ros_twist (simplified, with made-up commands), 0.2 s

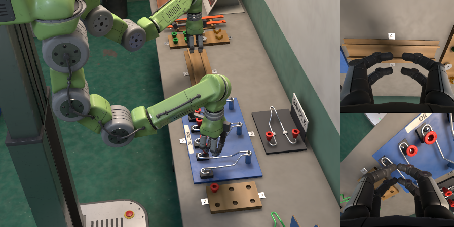R 470 -155 98, 0 1 -100, 58 81 0, 0, tips 18 -8 145, 18 7 145, -18 7 145, -18 -7 145. L 498 430 108, 0 0 -100, 1 100 0, 16, tips 19 16 130, 18 -16 131, -18 -16 131, -18 16 131. Base. Camera 261 -1222 1179, 5 76 -65, 99 -11 -4

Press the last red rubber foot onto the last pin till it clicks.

right_twist: {linear: {x: 0.001, y: -0.216, z: 0.002}, angular: {x: 0.00, y: 0.00, z: 0.00}}
right_gripper: {position: 0.033}
right_thumb: {thumb_x: -0.003, thumb_y: -0.058, thumb_z: 0.003}
right_index: {index_x: 0.000, index_y: 0.061, index_z: 0.008}
right_middle: {middle_x: 0.000, middle_y: 0.066, middle_z: 0.007}
right_ring: {ring_x: 0.000, ring_y: -0.067, ring_z: 0.007}
left_twist: {linear: {x: -0.002, y: -0.001, z: 0.001}, angular: {x: 0.00, y: 0.00, z: 0.00}}
left_gripper: {position: 0.016}
left_thumb: {thumb_x: 0.000, thumb_y: 0.000, thumb_z: 0.000}
left_index: {index_x: 0.000, index_y: 0.000, index_z: 0.000}
left_middle: {middle_x: 0.000, middle_y: 0.000, middle_z: 0.000}
left_ring: {ring_x: 0.000, ring_y: 0.000, ring_z: 0.000}
cmd_vel: {linear: {x: 0.000, y: 0.000}, angular: {z: 0.00}}
